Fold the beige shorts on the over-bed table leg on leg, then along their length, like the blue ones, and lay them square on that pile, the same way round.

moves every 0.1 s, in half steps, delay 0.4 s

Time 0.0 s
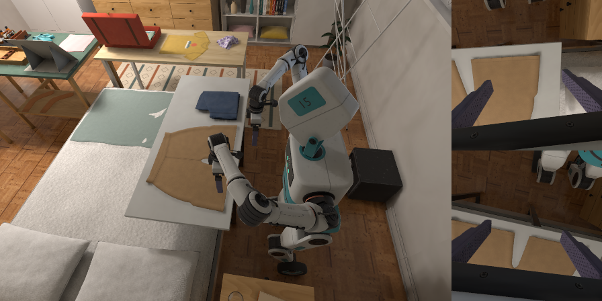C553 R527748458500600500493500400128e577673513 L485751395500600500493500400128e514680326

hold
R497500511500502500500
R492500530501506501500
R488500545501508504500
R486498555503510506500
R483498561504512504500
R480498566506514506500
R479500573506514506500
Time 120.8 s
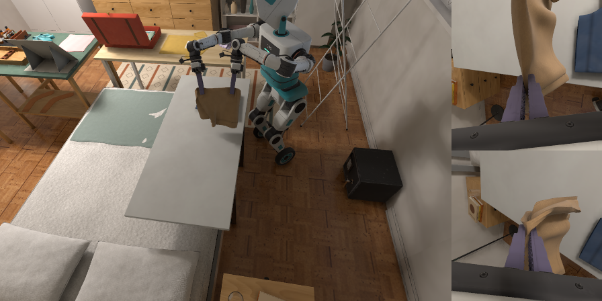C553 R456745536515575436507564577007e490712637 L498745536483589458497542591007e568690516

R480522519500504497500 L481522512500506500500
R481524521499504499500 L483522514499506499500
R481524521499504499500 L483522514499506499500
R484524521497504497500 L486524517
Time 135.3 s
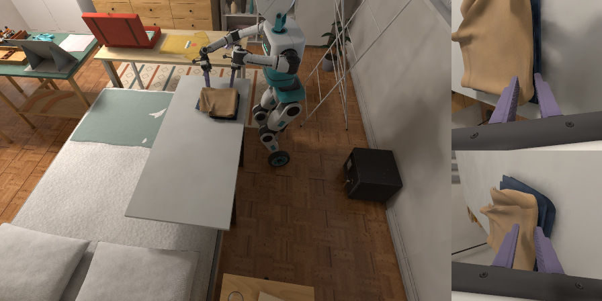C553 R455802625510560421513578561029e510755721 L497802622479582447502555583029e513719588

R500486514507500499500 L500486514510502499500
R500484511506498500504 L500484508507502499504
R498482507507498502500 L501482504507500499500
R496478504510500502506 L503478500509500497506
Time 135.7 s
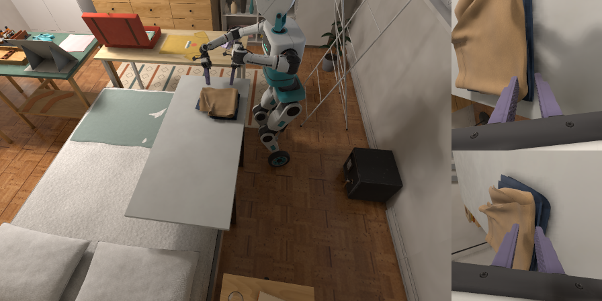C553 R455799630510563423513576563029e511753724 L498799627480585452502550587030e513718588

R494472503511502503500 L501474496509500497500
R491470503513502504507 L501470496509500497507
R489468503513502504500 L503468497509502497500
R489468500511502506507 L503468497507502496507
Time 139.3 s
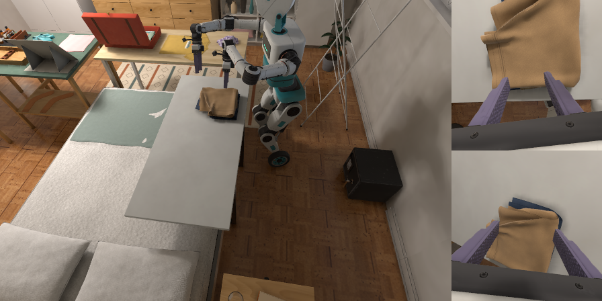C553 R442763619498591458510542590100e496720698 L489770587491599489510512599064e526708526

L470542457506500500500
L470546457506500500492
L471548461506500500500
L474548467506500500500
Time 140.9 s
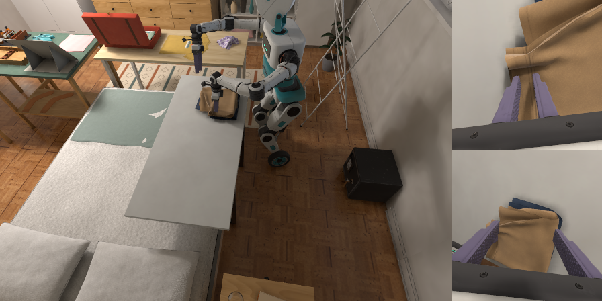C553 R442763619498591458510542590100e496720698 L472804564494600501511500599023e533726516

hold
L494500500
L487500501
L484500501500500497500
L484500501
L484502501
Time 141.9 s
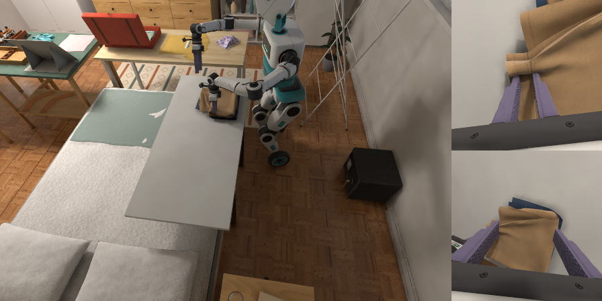C553 R442763619498591458510542590100e496720698 L469805564496600501511500599023e530727518

L483502500
L482502501
L482502501499500499500
L482502501
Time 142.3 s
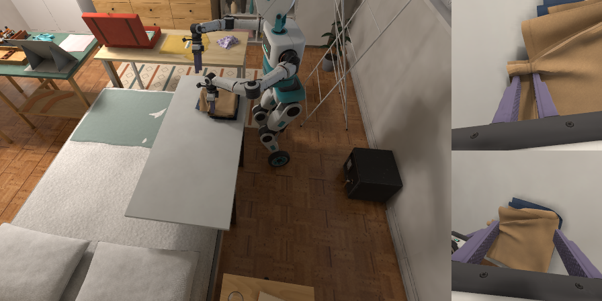C553 R442763619497591458510542590100e496720698 L465806564498600500511500599023e528728522

L482502501
L486502503501500499500
L490502501
L494504500
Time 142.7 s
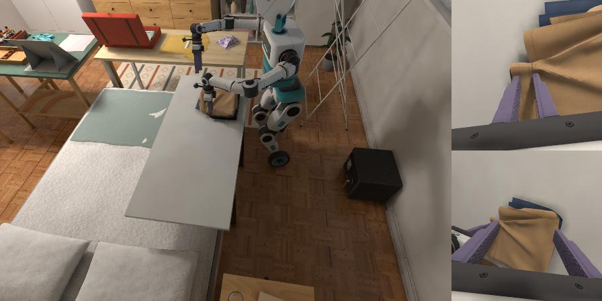C553 R442763619497591458510542590100e496720698 L461806564499600500511500599023e525728525

L497504500
L497504500
L499506499
L499506499
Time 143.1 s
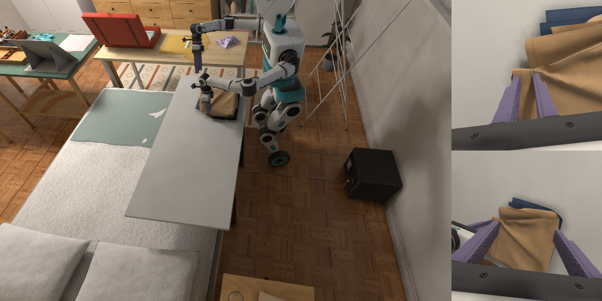C553 R442763619497591458510542590100e496720698 L458807565500600501511499599023e523729528

L500506500
hold
hold
hold
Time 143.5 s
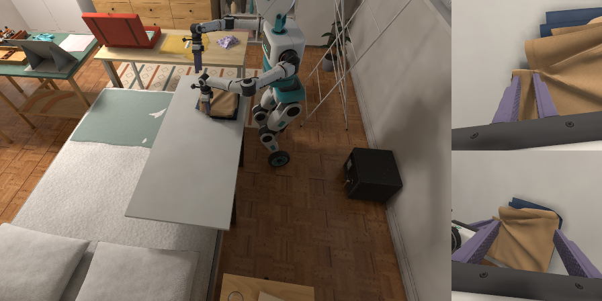C553 R442763619498591458510542590100e496720698 L457807565500600501511499599023e523729529

R500498500 L500498500
R500498503500500500503 L500492500
R500496503 L500486500
R500496503500500500506 L499484499
R500494503 L499480499
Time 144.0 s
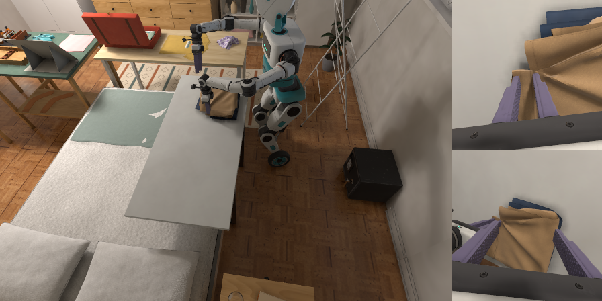C553 R442763619498591458510542590100e496720698 L457808565500600501511499599023e523729529

R500494503500500500508 L500478500
R500494503 L501474501
R501494504500500500503 L500472500
R500494506 L500468500
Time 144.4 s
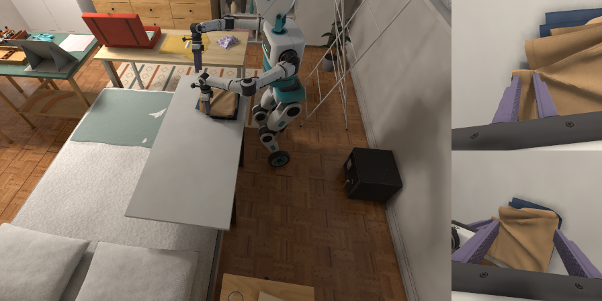C553 R442762619497591458510542590100e496720699 L457805565500600501511499599023e523728529

R500494506500500500503 L500466500500500500505
R500492506 L501464501
R501492504500500500503 L504460501500500500515
R501494504 L507456502501500504500
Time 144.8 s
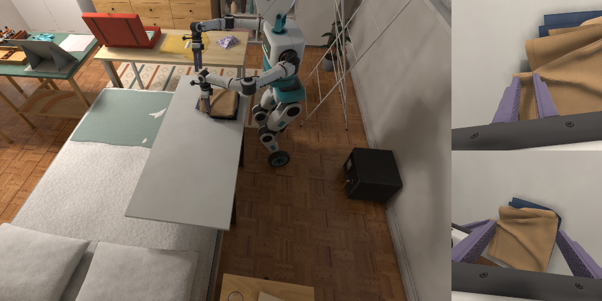C553 R442761620497591458510542590111e496719699 L457800565500600501511499599023e523726528

R501494504500500500503 L508454500503500506515
R500492506 L513450499503500506500
R499492504 L514448500504500507519
R500492503 L516446502507500507500
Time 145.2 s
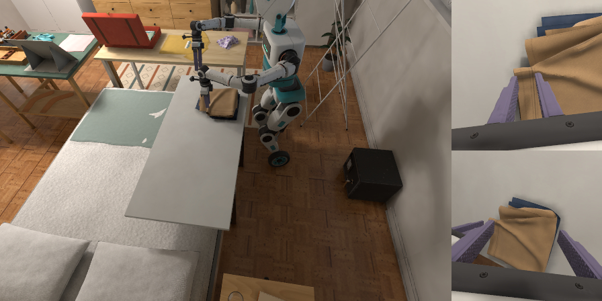C553 R442759621497591458510542590117e496719700 L458792565500600501511499599038e523722527

R500494503500500500505 L516444502507500507519
R501494504 L518444502506500509500
R501494504 L518444502506500509519
R500494503 L520446500506500509500
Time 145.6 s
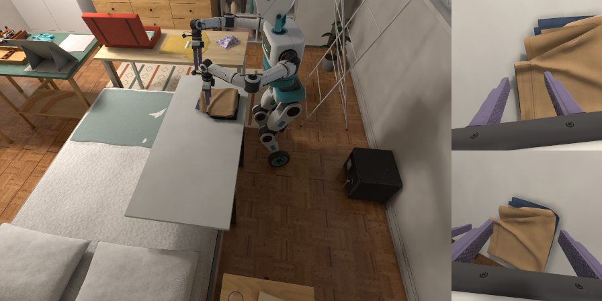C553 R442758622497591458510542590120e496718701 L460781565494600503511498599073e528718522

R500496503500500500503 L518448502506500509517
R500498503 L518450502506500509500e524476482
R500498503 L516454502504500507500e521480485
L510472502503500503500
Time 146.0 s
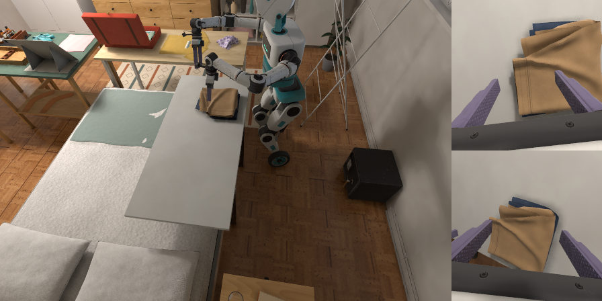C553 R443756623497591458510542590125e497717701 L464768565487599508511494599111e533714516

R500500500
hold
hold
hold
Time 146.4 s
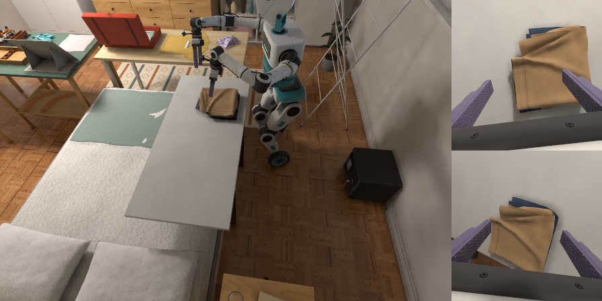C553 R443756624497591458510542590128e497717702 L468757565480597511512491599128e538709512

hold
hold
hold
hold
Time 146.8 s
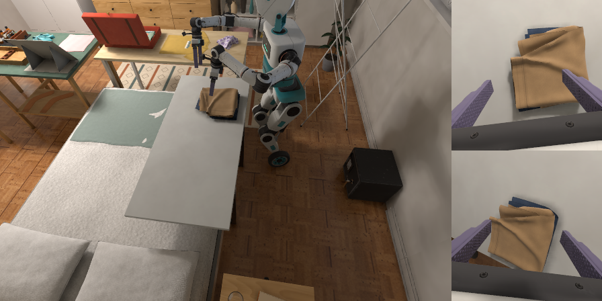C553 R443756624497591458510542590128e497717702 L469756566480597512512490599128e539709512

hold
hold
hold
hold
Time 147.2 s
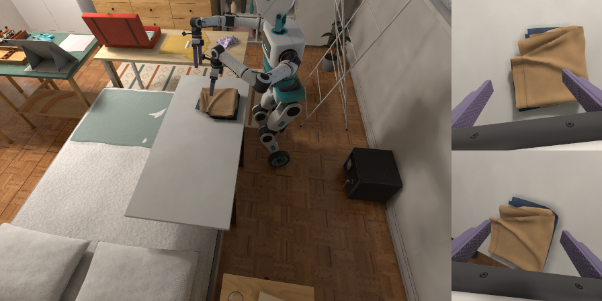C553 R443756624497591458510542590128e497717702 L469756566480597512512490599128e539709512

hold
hold
hold
hold
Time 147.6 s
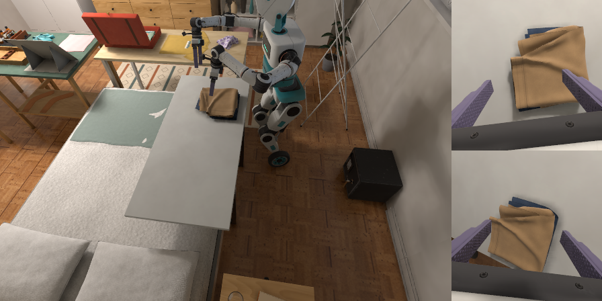C553 R443756624497591458510542590128e497717702 L469756566480597512512490599128e539709512

done
